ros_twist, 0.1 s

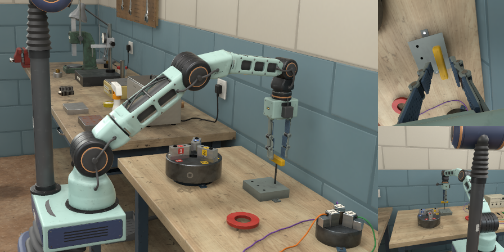R 663 55 143, 0 0 -100, 100 0 0, 40. Base. Camera -259 -1382 690, 37 89 -27, 93 -38 3

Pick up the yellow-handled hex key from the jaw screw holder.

twist: {linear: {x: 0.001, y: 0.001, z: -0.066}, angular: {x: 0.00, y: 0.00, z: 0.00}}
gripper: {position: 0.040}
cmd_vel: {linear: {x: 0.000, y: 0.000}, angular: {z: 0.00}}
